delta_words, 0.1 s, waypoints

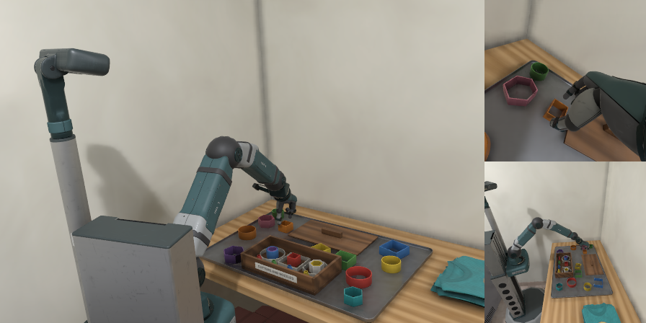R 104 725 1608, -14 98 13, 68 0 73, 32, tips 15 14 124, 15 79 126, 6 44 74. Camera 780, -2 29 96, 100 8 0

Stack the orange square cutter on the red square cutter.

R down 19 away 1 tipaway 0 close 1t500499500i500501500m500500500
